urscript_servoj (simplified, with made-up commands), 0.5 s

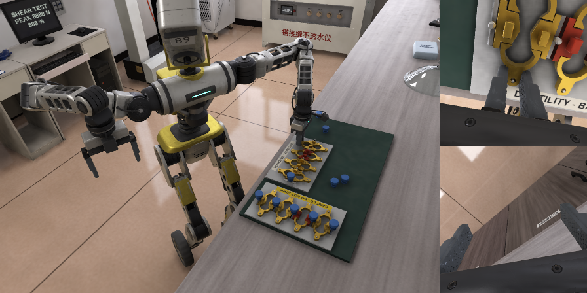R joints 12 115 13 117 -56 100 -149, 292 -362 297, 0 0 -100, 0 100 0, 110. L joints 85 96 -103 136 -103 77 69, 261 351 34, 0 0 -100, 47 -88 0, 15. Torso joints 361. Base. Camera 1043 -392 881, -70 34 -63, 49 87 -8
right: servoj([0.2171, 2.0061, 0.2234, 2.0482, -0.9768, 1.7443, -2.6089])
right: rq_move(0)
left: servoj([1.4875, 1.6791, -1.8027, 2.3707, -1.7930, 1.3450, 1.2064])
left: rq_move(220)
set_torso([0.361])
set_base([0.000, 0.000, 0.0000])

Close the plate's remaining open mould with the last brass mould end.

left: servoj([1.4865, 1.6795, -1.8027, 2.3707, -1.7938, 1.3442, 1.2065])
left: rq_move(192)
set_base([0.000, 0.000, -0.0002])
